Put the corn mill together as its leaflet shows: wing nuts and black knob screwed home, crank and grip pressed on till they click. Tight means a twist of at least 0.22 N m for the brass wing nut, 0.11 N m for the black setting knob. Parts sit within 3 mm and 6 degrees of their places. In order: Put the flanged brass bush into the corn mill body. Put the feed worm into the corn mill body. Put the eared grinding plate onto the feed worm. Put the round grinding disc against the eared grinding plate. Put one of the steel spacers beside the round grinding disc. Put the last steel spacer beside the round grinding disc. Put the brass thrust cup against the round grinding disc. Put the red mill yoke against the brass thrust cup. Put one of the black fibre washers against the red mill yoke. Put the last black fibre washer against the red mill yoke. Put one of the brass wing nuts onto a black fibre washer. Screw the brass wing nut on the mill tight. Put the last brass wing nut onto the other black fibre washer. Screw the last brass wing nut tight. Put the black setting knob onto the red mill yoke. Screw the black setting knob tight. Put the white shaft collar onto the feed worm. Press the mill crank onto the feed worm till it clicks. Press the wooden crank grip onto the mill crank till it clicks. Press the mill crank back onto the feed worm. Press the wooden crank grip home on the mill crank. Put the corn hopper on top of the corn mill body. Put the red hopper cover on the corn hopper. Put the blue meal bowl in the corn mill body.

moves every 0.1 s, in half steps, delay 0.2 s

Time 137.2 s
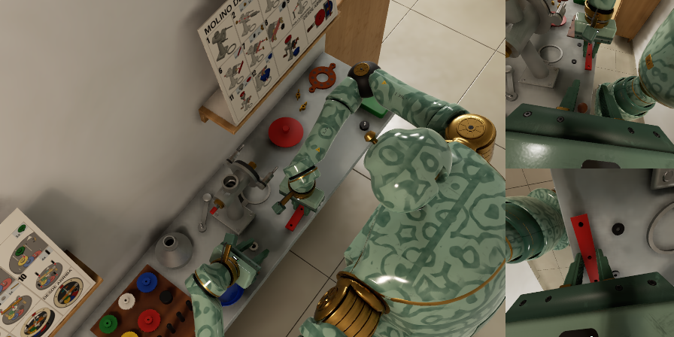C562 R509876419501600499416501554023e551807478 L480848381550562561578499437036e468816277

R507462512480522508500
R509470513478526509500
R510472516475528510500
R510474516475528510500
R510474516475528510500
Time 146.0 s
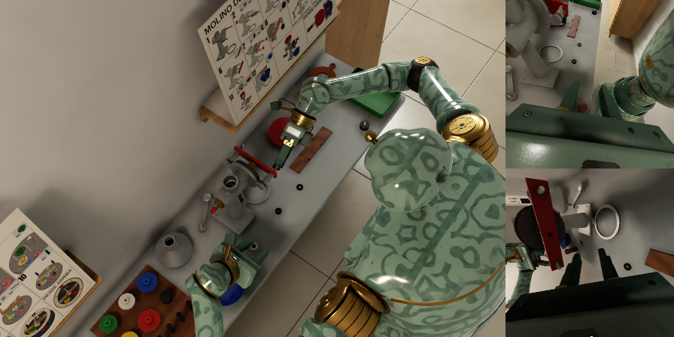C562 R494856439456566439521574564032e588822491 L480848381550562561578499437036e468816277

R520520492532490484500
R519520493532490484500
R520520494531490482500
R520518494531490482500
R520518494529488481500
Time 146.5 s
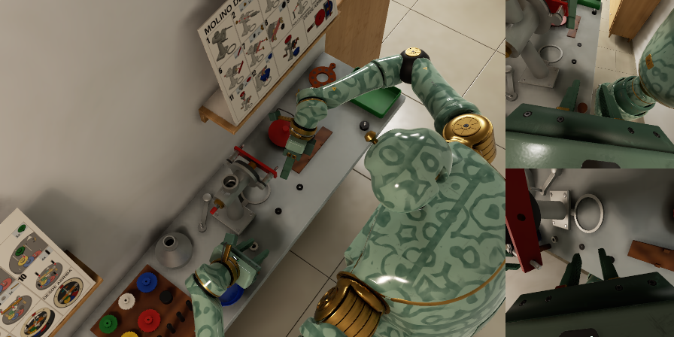C562 R499862438469585457523550583032e582816492 L480848381550562561578499437036e468816277

R520518494529488481500
R520518494530488479500
R520516494530488479500
R520518494529488481500
R518522495526490484500
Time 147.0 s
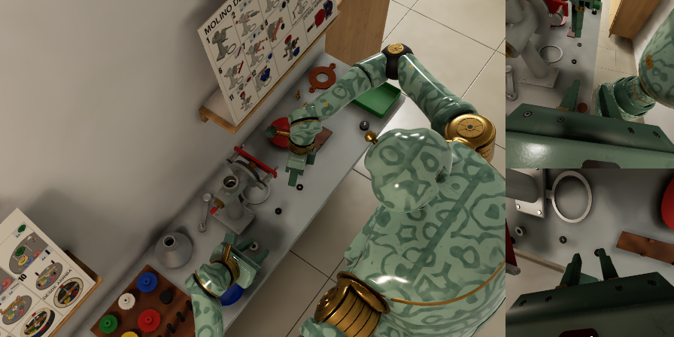C562 R505868437491598484518518597032e566806489 L480848381550562561578499437036e468816277

R511526496516494490500
R505528498
R503522499501500498500
R500510500
hold
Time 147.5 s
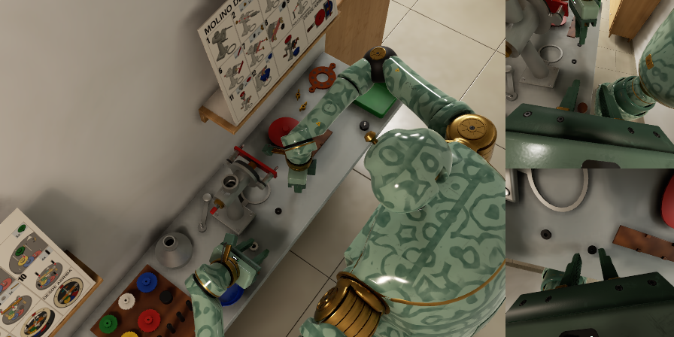C562 R508874436501600499513501599032e560805485 L480848381550562561578499437036e468816277

hold
hold
R503514504501500498500
R505526507
R505524504
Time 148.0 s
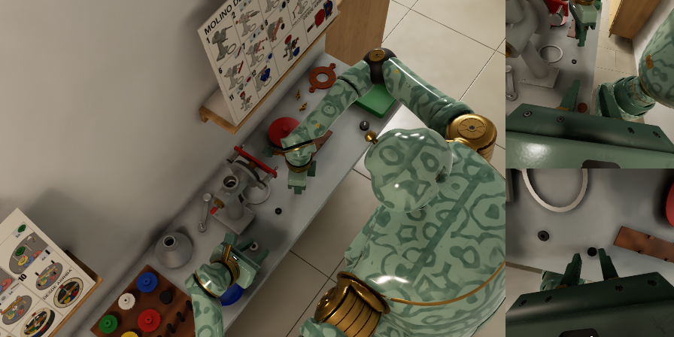C562 R508875436501600499513501599032e560806485 L480848381550562561578499437036e468816277

R502514501
R500506500502500501500
hold
R500502500
R500502500500500500468
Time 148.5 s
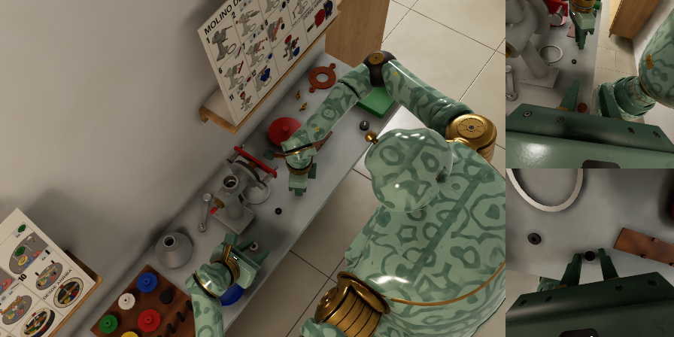C562 R508880437502600500513500599032e560808484 L480848381550562561578499437036e468816277

hold
hold
hold
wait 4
R501490498
R501476498
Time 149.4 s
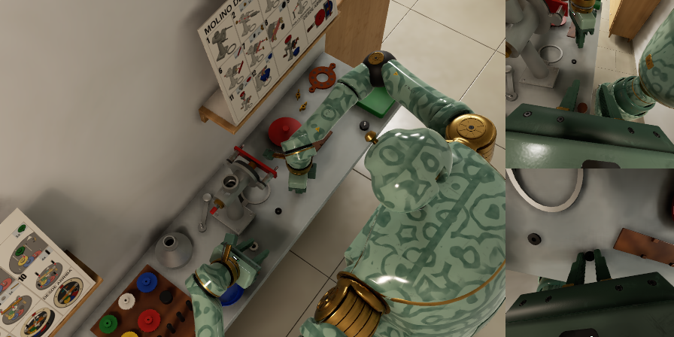C562 R508880437502600500513500599018e560808484 L480848381550562561578499437036e468816277

R500456500497502501500
R500446500492502503500
R497456501485506508500
R496472500478512514500
R493480501473514516500
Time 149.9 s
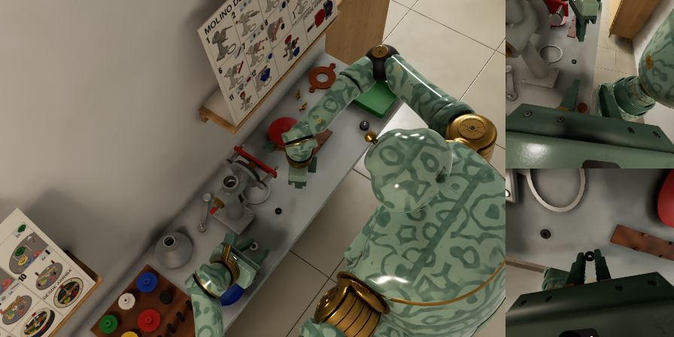C562 R508871437500600496515504599018e561804486 L480848381550562561578499437036e468816277

R493482501472514517500
R493482501472514517500
R493482501472514517500
R493482501470514517500
R493482501470514517500
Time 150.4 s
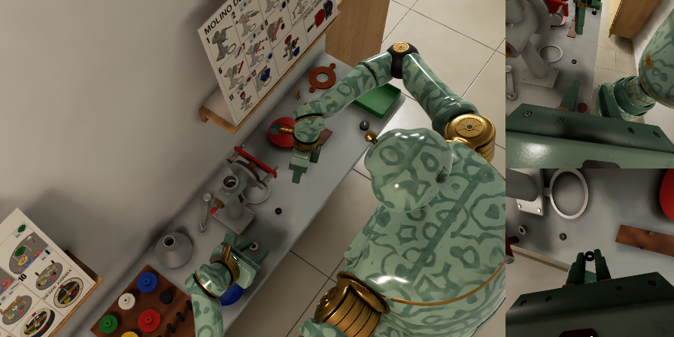C562 R506865437482594470525534591018e577811492 L480848381550562561578499437036e468816277

R492480503470512517500
R495480502468512516500
R495480502469512514500
R495480502469512514500
R492478503467512513500
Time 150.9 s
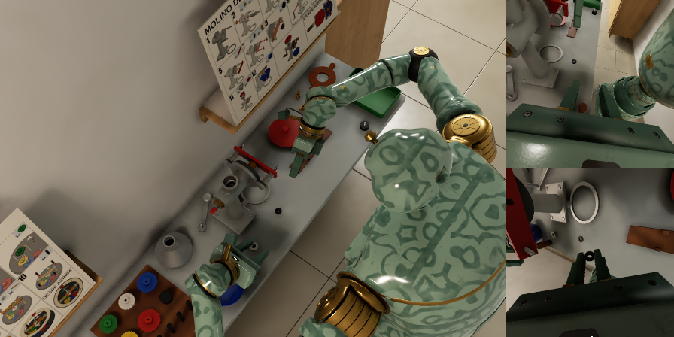C562 R504860437467580450529559575018e588817493 L480848381550562561578499437036e468816277

R493478501465510512500
R495478502465508512500
R494478504467508513500
R496476505465508512500
R496476503466508510500
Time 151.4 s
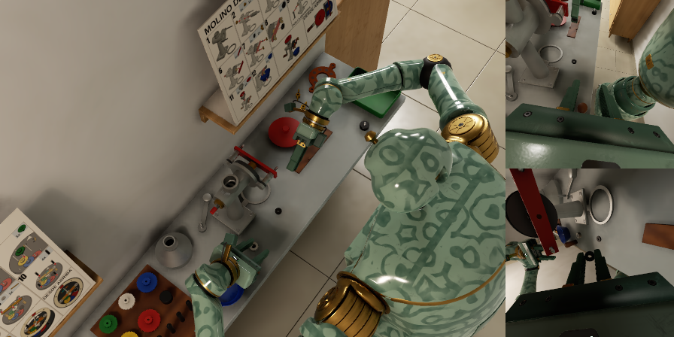C562 R502854438452554431527584548018e599825491 L480848381550562561578499437036e468816277

R496478503466506510500
R496478505466506510500
R496476505464504509500
R497476505464504509500
R497476505464504509500
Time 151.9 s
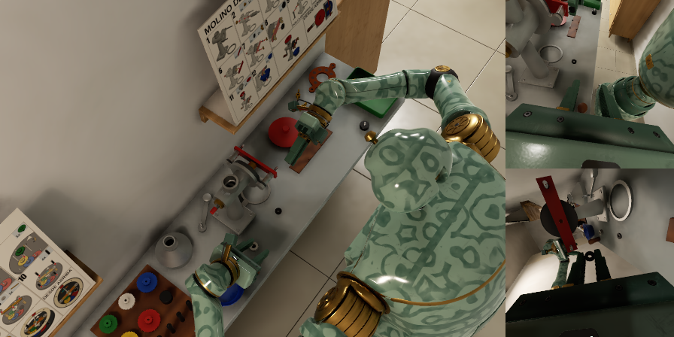C562 R500848439444529422522595520018e603831487 L480848381550562561578499437036e468816277

R496476505466504510500
R488482492472504507500
R481488480482502505500
R479494474
R484496479497500501500
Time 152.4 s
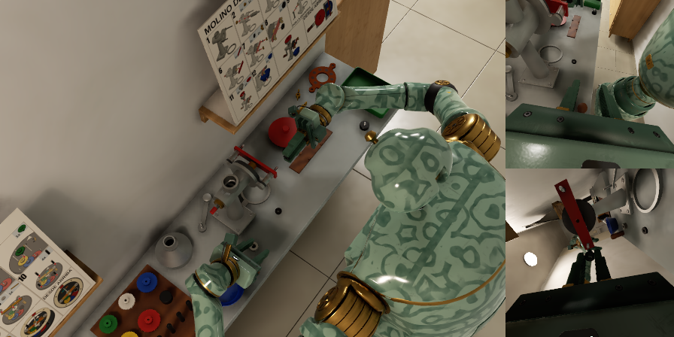C562 R497842438441501419515598490018e603841481 L480848381550562561578499437036e468816277

R491498487
R495500493
hold
hold
hold
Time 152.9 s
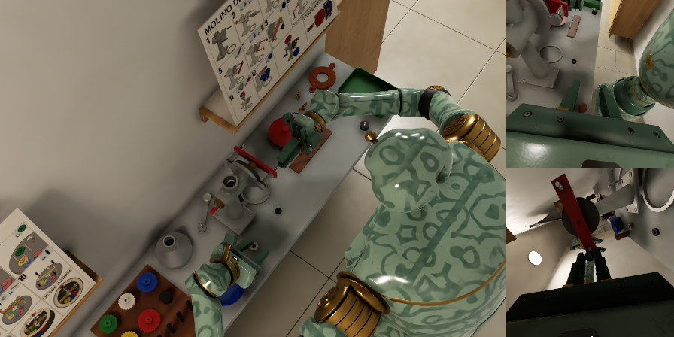C562 R495842435441499419514598489018e600842480 L480848381550562561578499437036e468816277

R499500497500504500500
R495502496501506498500
R493500492
R492500489502502501500
R492500489
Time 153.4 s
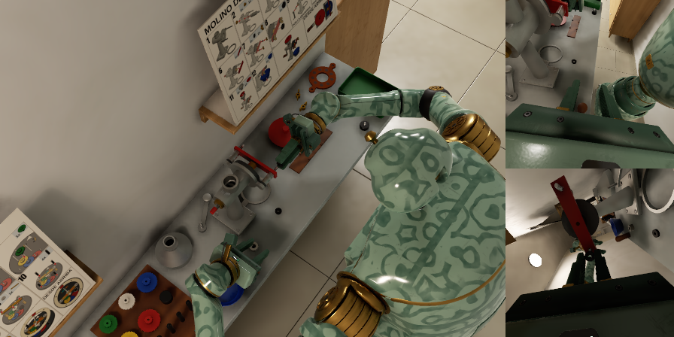C562 R494842434439500421515598488018e600843479 L480848381550562561578499437036e468816277

R495500493
R497498496
R499498497
hold
hold
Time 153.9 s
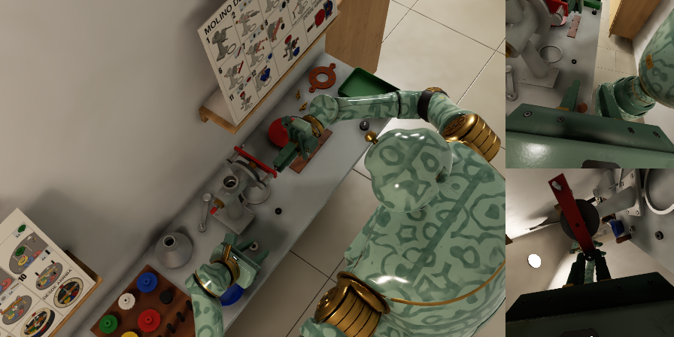C562 R492842433438500421514598489018e599843479 L480848381550562561578499437036e468816277

R495500493
R491500487
R491500487
R492500489
R495500493
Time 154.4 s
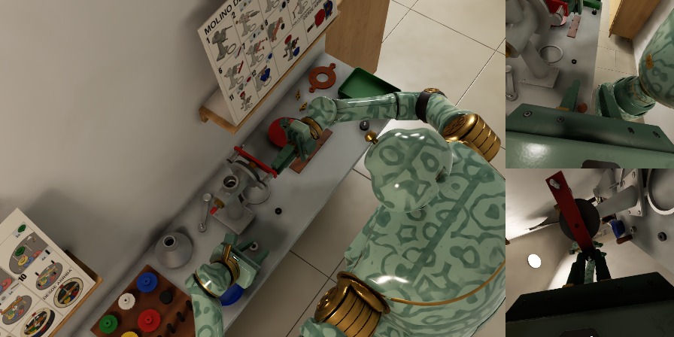C562 R491842431438500421514598489018e597844478 L480848381550562561578499437036e468816277

R496500494
hold
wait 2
R499500497
R499500497500500500512
hold
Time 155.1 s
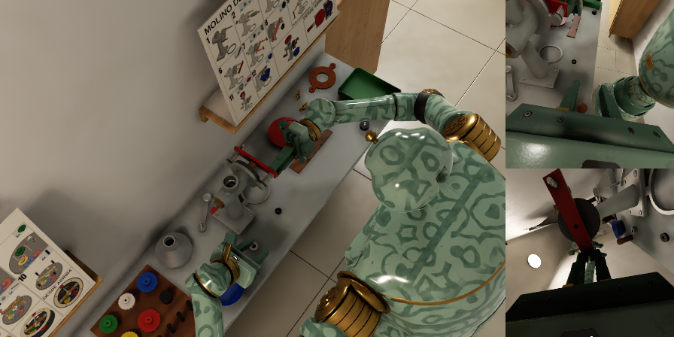C562 R490842430438500421514598489018e597844478 L481848382550562561578499437036e468816277

hold
R502498501
R503498504
R512498512
R520500523
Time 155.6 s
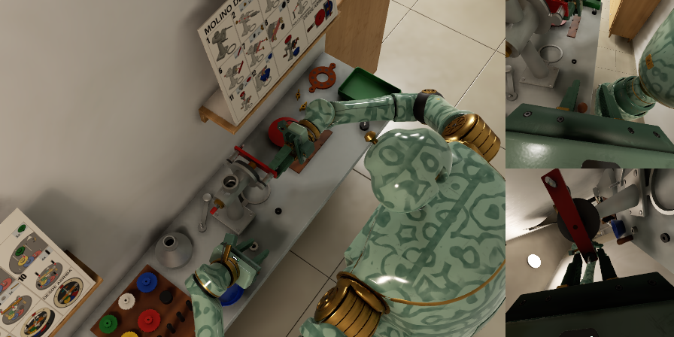C562 R490842430438500421514598489030e597844478 L480848381550562561578499437036e468816277

R525500530
R524498529
R514498518
hold
hold
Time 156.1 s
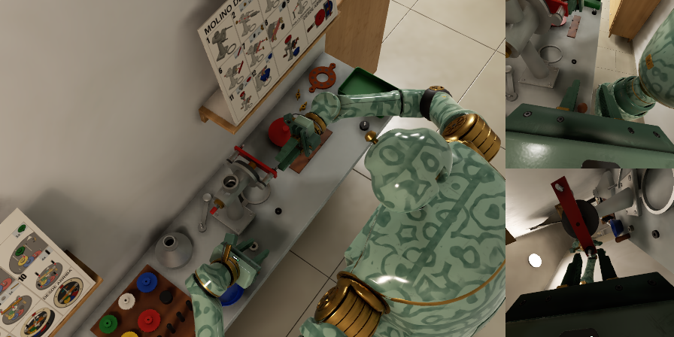C562 R495842436438500421514598489030e601842480 L480848381550562561578499437036e468816277

hold
hold
hold
hold
hold
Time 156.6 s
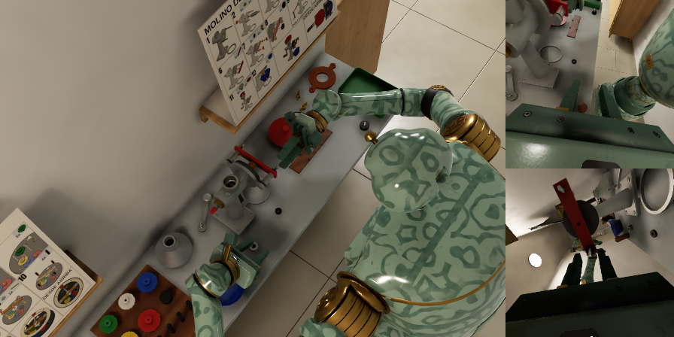C562 R495842436438500421514598489030e602842480 L480848381550562561578499437036e468816277

hold
hold
hold
hold
hold
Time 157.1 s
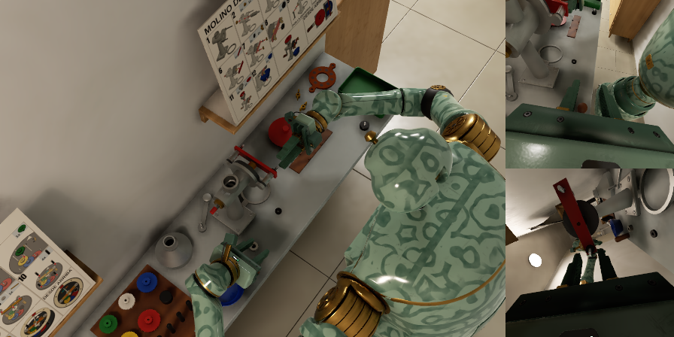C562 R495842436438500421514598489030e602842480 L480848381550562561578499437036e468816277

hold
hold
hold
hold
hold
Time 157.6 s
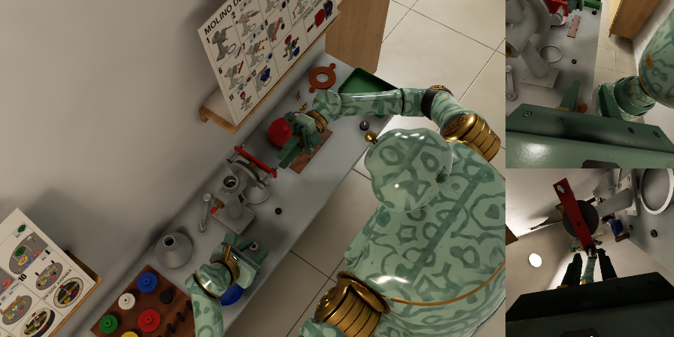C562 R495842436438500421514598489030e602842480 L480848381550562561578499437036e468816277

hold
hold
hold
hold
hold
